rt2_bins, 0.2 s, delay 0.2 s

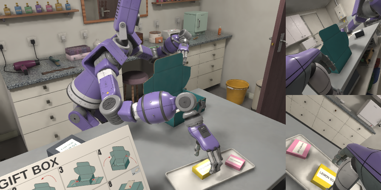R 555 -567 894, 0 0 -100, 69 -73 0, 76, tips 15 0 125, 21 89 126, 4 94 125, -13 93 122. L 420 199 998, -11 -38 -92, -10 92 -37, 51, tips 15 -14 125, 21 -80 125, 4 -80 125, -13 -80 122. Base. Camera 466 -1228 1467, -18 88 -44, 98 19 -3

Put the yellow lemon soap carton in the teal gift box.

0 129 128 124 128 128 128 90 128 128 128 128 128 128 128 127 128 128 125 128 128 128 128 128 128 128 120 128 128 128 128 128 128 128 128 128 128 128 128 128 128 128
